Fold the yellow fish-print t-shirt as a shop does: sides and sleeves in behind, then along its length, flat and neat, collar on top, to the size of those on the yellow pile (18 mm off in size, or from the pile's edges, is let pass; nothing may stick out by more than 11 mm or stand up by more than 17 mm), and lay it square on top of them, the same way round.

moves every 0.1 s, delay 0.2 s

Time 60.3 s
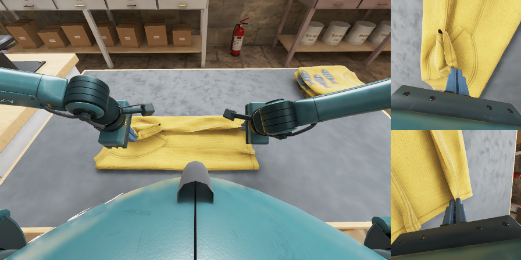C552 R539606336500583556500444583002e605527295 L449600320500596528500528404002e382521287 E500552

L500504496501500500500
L500502497
hold
hold
L500501500
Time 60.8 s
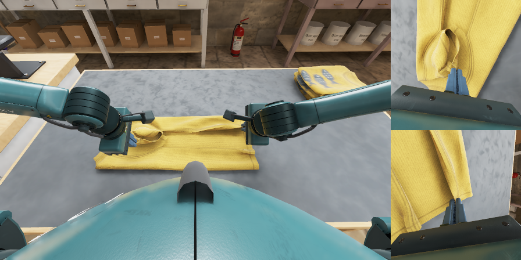C552 R539606335500582557500443582002e605528295 L449603318500596529500529404002e382522287 E500552

hold
L500500500
Le501496500
hold
hold
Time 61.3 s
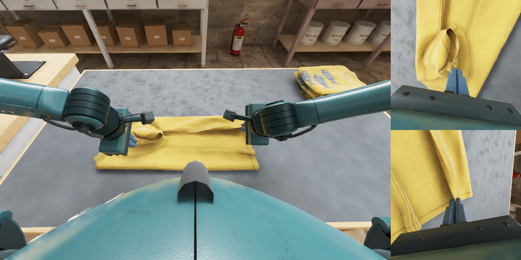C552 R539606335500582557500443582002e605528295 L449603318500596529501529404002e382522287 E500552

R500500500
hold
L500500499
R500500498 L500499498
R500500497 L500498496
R500500495 L500497495499500500500
R500500495 L500497494
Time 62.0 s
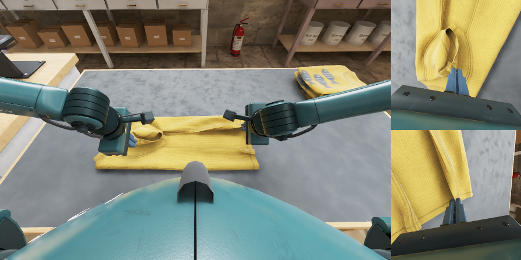C552 R539605335500582557500443582002e605528295 L449603317500596529500529404002e382521287 E500552

R500499495499500500500 L501498493498500500500
R500499495 L501499493498500500500
R500500495499500499500 L500499494498500500500
R500501494 L500500494498500500500
R500501494498500500500 L501501493498500500500
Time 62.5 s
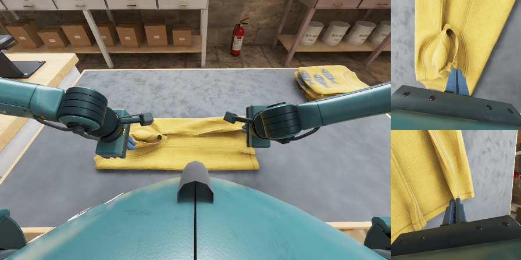C552 R539605333500583556500444583002e606528294 L450601314500596527500527404002e381521286 E500552

R500501495 L501502493497500500500
R500501496498500500500 L501503493497500500500
R500501496 L500503495498500500500
R500501497499500500500 L500502496498500500500
R500501498 L500501497
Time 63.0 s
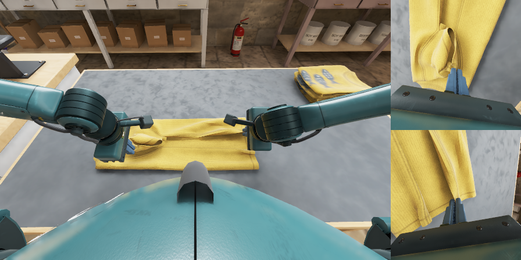C552 R539606330500584554500446584002e606528294 L450602311500597523500523403002e381521286 E500552

hold
hold
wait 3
R500501499498500500500 L500503500
R500502499496500500506 L500505499500500500507
R500502499493500500500 L500505498499500500500
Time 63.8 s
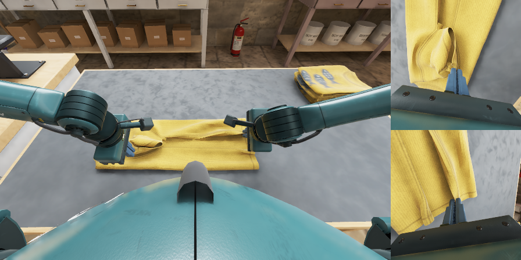C552 R539606329500585553500447585002e606528294 L450603310500598521500521402002e381521287 E500552

R500502498491500500506e497492501 L500503497498500500510
R500502497490500500500 L500502496498500500500
R500501497489500500506 L500501495498500500509
R499501497488500500500 L500501495496500500500
R499501497488500500500 L500501495496500500500
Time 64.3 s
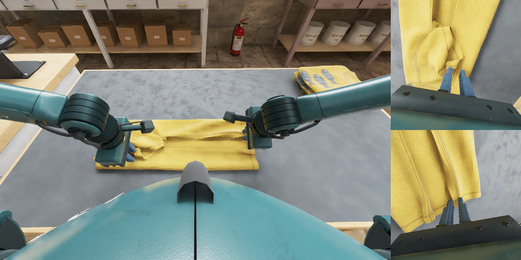C552 R539607328500591542500458591012e605525294 L450605308500598519500519402017e382522287 E500552

R500501497489500500500 L500501496496500500500
R501501497490500500500 L500500496497500500500
R500501496491500500500 L500500496497500500500
R500501495491500500500 L500500494496500500500
R500501495490500500500e495496503 L500499492495500500500
